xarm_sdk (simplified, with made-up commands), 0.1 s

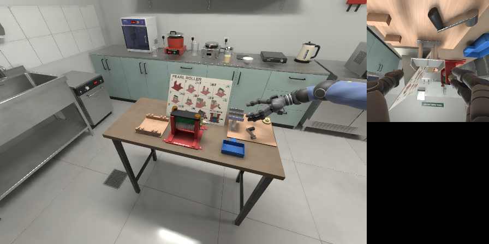R 876 -376 149, 22 82 -52, -97 26 0, 114, tips 0 -69 177, 15 67 178, -15 67 178. Base. Head 2 39. Camera 142 -6 650, 77 3 -63, 4 -100 -1
arm.set_servo_cartesian([876.1, -376.3, 149.0, 179.8, 58.4, -105.2])
arm.set_gripper_position(637)
arm.move_thumb(0.0, -69.4, 176.7)
arm.move_index(15.2, 67.2, 178.2)
arm.move_middle(-15.2, 67.2, 178.2)
base.move(0.0, 0.0, 0.0)
head.move(2.1, 39.0)

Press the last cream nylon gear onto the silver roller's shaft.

arm.set_servo_cartesian([874.7, -381.1, 154.5, 179.6, 58.3, -105.2])
arm.set_gripper_position(642)
arm.move_thumb(0.0, -69.7, 176.6)
arm.move_index(15.2, 67.6, 178.1)
arm.move_middle(-15.2, 67.6, 178.1)
